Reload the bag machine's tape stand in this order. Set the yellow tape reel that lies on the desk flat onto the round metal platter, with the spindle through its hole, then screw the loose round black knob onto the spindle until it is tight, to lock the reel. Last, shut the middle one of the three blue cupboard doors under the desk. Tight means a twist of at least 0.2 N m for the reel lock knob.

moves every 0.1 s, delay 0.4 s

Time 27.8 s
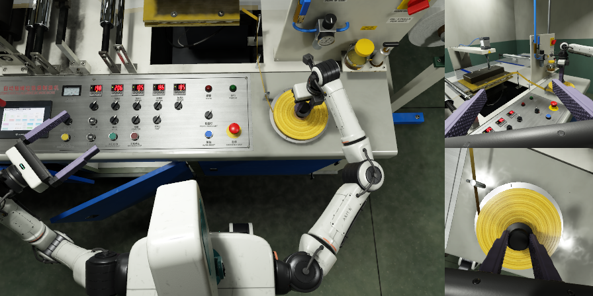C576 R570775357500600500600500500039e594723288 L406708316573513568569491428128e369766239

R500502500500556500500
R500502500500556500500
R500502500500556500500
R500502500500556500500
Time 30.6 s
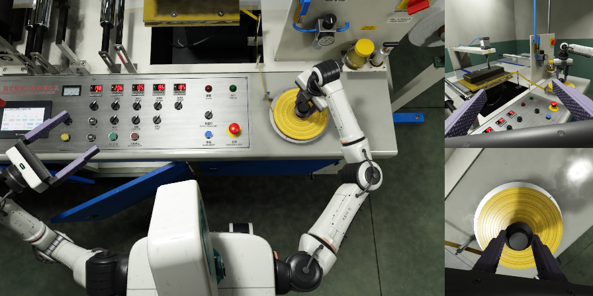C576 R570775357500600500572500431050e594724288 L406708316573513568569491428128e369766239

R500500500500448501500
R500500500500447501500
R500500500500447500500
R500500500500447500500
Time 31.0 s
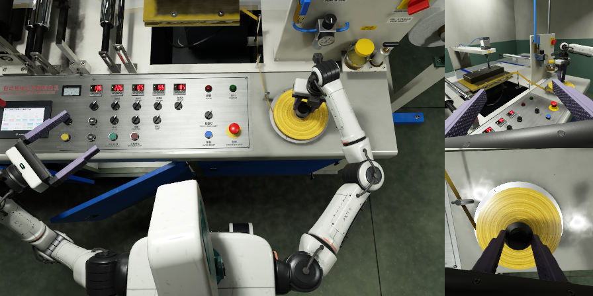C576 R570775357500600500599500513050e595723288 L406708316573513568569491428128e369766239

R500500500500448500500
R501500500500448500500
R500500500500447500500
R500500500500447500500
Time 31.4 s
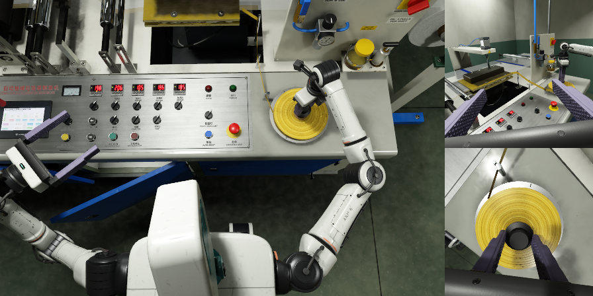C576 R570775357500600500568500573050e595722288 L406708316573513568569491428128e369766239

R500500500500447500500
R500500500500448500500
R500500500500448500500
R500500500500447500500
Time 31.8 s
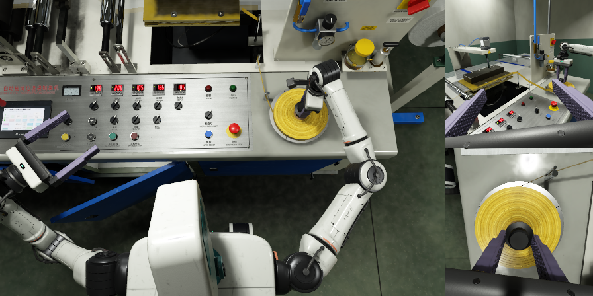C576 R570775357500600500496500600050e595721287 L406708316573513568569491428128e369766239

R500500500500447500500
R500500500500447500500
R500500500500451500500
R500500500500470500500
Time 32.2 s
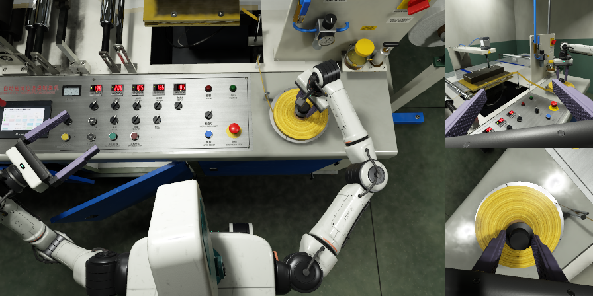C576 R570775357500600500426500567050e596720287 L406708316573513568569491428128e369766239

R500500501500489500500
hold
R500500500500500500460
R500500500500501500460
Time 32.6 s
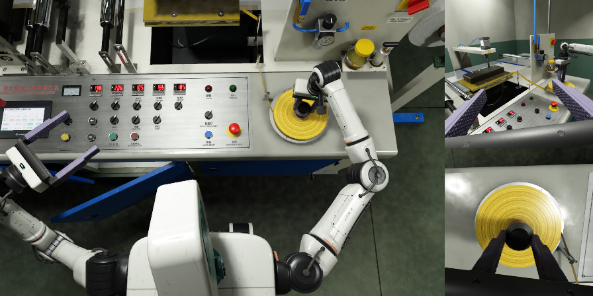C576 R570775357500600500400500508050e596719287 L406708316573513568569491428128e369766239

R500500500500501500460
R501500500500500499461
R501500500500504499500
R501500500500522500500
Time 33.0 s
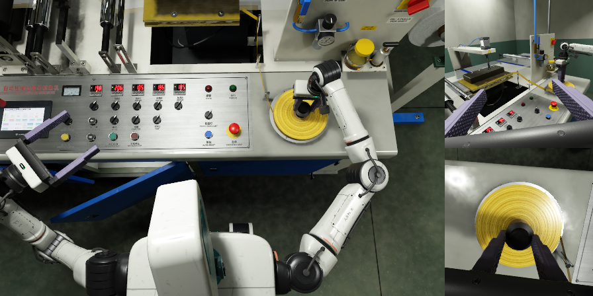C576 R570775357499600500400499507039e596719287 L406708316573513568569491428128e369766239

R501500500500541500500
R501501500500551499500
R501501500500553500500
R501501500500553500500
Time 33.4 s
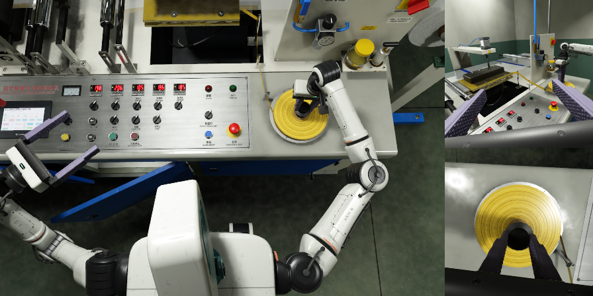C576 R570775357500600500402499520039e596719287 L406708316573513568569491428128e369766239

R501501500499552500500
R500501500500552500500
R500501500500553500500
R501501500500553500500
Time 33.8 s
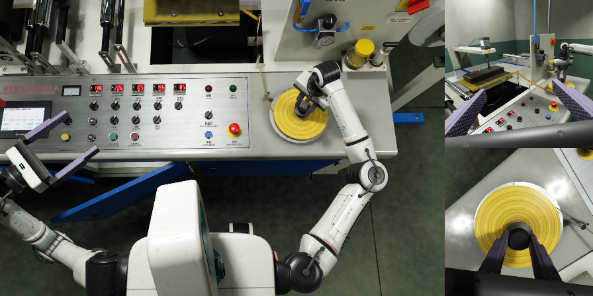C576 R570775357500600500444500583039e595720287 L406708316573513568569491428128e369766239

R500501500500552500500
R500501500500552500500
R500501500500553500500
R500501500500553500500
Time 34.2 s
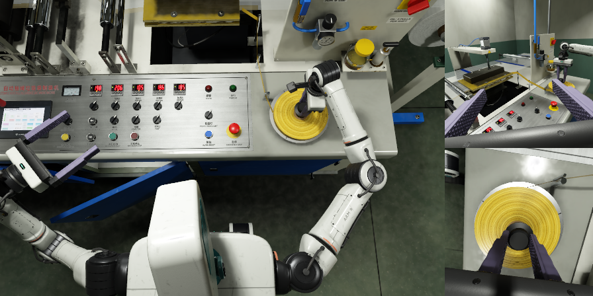C576 R570775357500600500519500598039e595721287 L406708316573513568569491428128e369766239

R500501500500553500500
R500501500500552500500
R501501500500552500500
R501501500500553500500
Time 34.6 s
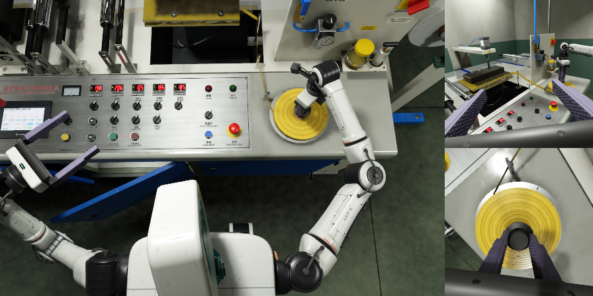C576 R570775357500600500583500556039e595722287 L406708316573513568569491428128e369766239

R501501500500553500500
R501501500500552500500
R501501500500552500500
R501501500500553500500
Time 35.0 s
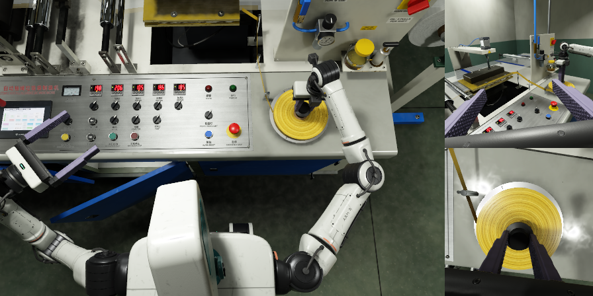C576 R570775357500600500596500471039e595723288 L406708316573513568569491428128e369766239

R501500500500553500500
R501500500500553500500
R501500500500553500500
R501500500500552500500
